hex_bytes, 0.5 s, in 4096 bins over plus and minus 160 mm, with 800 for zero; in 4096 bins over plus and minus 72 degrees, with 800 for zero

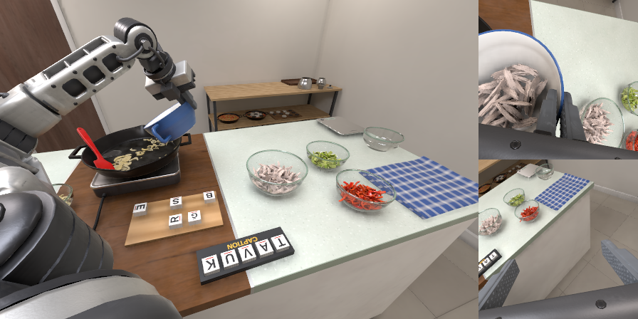R 366 82 -105, 27 57 78, 94 4 -35, 110. L -141 171 555, 29 79 54, 95 -30 -7, 7. Base. Head 43 33. Camera 429, 0 54 84, 100 0 0

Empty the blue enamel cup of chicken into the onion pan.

8008008008008008000008996D371E6B4802720FFF800800800800800
